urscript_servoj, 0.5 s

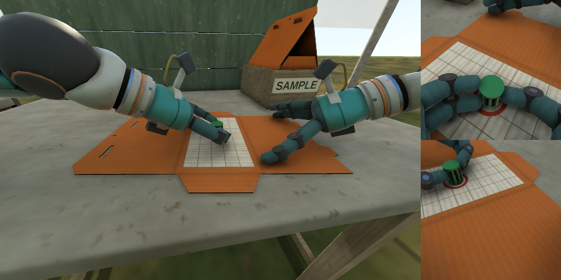R joints 28 50 -13 122 76 -52 58, 457 -119 828, 38 77 -52, 91 -41 5, 126, tips 0 -101 126, 12 102 129, -12 102 129. L joints 69 58 -67 128 -153 38 -48, 448 -17 834, 43 -72 -54, -86 -50 -2, 18, tips 0 18 129, 12 -18 130, -12 -17 130. Torso joints 415. Base. Head 0 32. Camera 190 0 968, 85 0 -52, 0 -100 0
servoj([0.4805, 0.8769, -0.2273, 2.1345, 1.3232, -0.8999, 1.0193]) # right
rq_move(0) # right
set_thumb([0.000, -0.101, 0.126]) # right
set_index([0.012, 0.102, 0.129]) # right
set_middle([-0.012, 0.102, 0.129]) # right
servoj([1.2015, 1.0050, -1.1714, 2.2324, -2.6684, 0.6631, -0.8364]) # left
rq_move(218) # left
set_thumb([0.000, 0.018, 0.129]) # left
set_index([0.012, -0.018, 0.130]) # left
set_middle([-0.012, -0.017, 0.130]) # left
set_torso([0.415])
set_base([0.000, 0.000, 0.0000])
set_head([-0.0007, 0.5505])

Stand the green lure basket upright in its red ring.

servoj([0.4808, 0.8762, -0.2272, 2.1340, 1.3238, -0.8999, 1.0185]) # right
set_thumb([0.000, -0.103, 0.125]) # right
set_middle([-0.012, 0.103, 0.127]) # right
servoj([1.2016, 1.0055, -1.1698, 2.2339, -2.6679, 0.6645, -0.8369]) # left
rq_move(248) # left
set_thumb([0.000, 0.016, 0.128]) # left
set_index([0.012, -0.016, 0.129]) # left
set_middle([-0.012, -0.016, 0.129]) # left
